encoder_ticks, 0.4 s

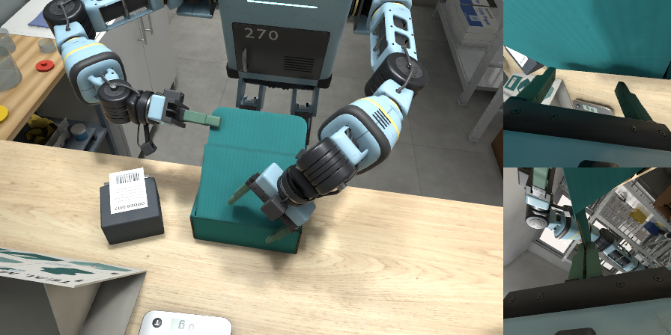R joints 101 54 -86 102 -7 39 37, 507 -94 221, 6 100 -5, -66 0 -75, 2. L joints 106 6 -73 41 100 -78 7, 659 10 121, 1 -53 -85, 41 78 -48, 95. Torso joints 445. Base. Camera 1080 55 765, -65 -8 -76, -15 99 3
3192,2668,1065,3204,1972,2495,2474,2,3255,2121,1218,2512,3191,1155,2130,95,445,0,0,2048

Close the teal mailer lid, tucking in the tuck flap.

3172,2671,1077,3212,1971,2490,2442,0,3244,2147,1216,2568,3185,1164,2158,95,445,0,0,2048
